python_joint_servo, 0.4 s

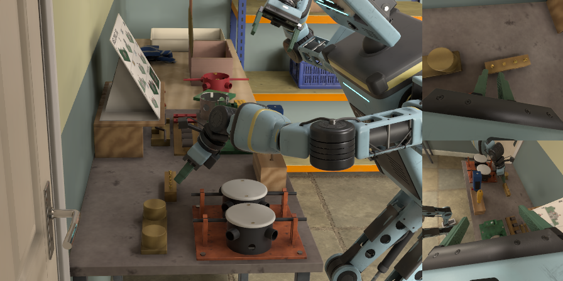R joints 65 80 23 134 -55 86 -24, 324 -281 1171, 45 62 -64, 89 -24 40, 110. L joints 119 24 -95 87 -111 55 37, 656 41 892, 49 -31 -82, -54 -84 -1, 21. Torso joints 365. Camera 950 1637 1630, -21 -91 -37, -98 22 2
right.servo_j([1.132, 1.393, 0.409, 2.343, -0.956, 1.494, -0.420])
right.gripper.move(0.110)
left.servo_j([2.081, 0.427, -1.651, 1.518, -1.939, 0.967, 0.644])
left.gripper.move(0.021)
torso.move(0.365)

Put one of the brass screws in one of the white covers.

left.servo_j([2.063, 0.378, -1.647, 1.428, -1.925, 0.949, 0.600])
